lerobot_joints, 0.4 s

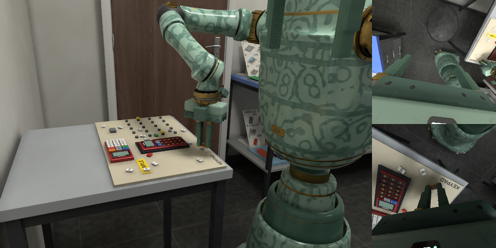R joints 107 17 -118 117 -117 75 -142, 371 -50 47, 0 0 -100, -66 76 0, 16. L joints -4 136 22 104 164 -99 56, 431 345 350, 0 0 -100, 0 -100 0, 110. Torso joints 281. Base. Camera 720 652 372, -36 -87 -33, -93 38 2
{"right_j1.pos": 107.3, "right_j2.pos": 17.1, "right_j3.pos": -118.3, "right_j4.pos": 117.5, "right_j5.pos": -117.1, "right_j6.pos": 75.0, "right_j7.pos": -141.8, "right_grip.pos": 15, "left_j1.pos": -4.0, "left_j2.pos": 136.0, "left_j3.pos": 21.9, "left_j4.pos": 104.0, "left_j5.pos": 164.1, "left_j6.pos": -98.6, "left_j7.pos": 55.9, "left_grip.pos": 100, "t1.pos": 280.8, "forward.pos": 0.0, "left.pos": 0.0, "turn_left.pos": 0.0}

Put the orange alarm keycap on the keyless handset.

{"right_j1.pos": 108.2, "right_j2.pos": 28.8, "right_j3.pos": -118.8, "right_j4.pos": 111.9, "right_j5.pos": -113.8, "right_j6.pos": 75.9, "right_j7.pos": -137.4, "right_grip.pos": 12, "left_j1.pos": -4.0, "left_j2.pos": 136.0, "left_j3.pos": 21.9, "left_j4.pos": 104.0, "left_j5.pos": 164.0, "left_j6.pos": -98.6, "left_j7.pos": 55.9, "left_grip.pos": 100, "t1.pos": 280.7, "forward.pos": 0.0, "left.pos": 0.1, "turn_left.pos": 0.0}
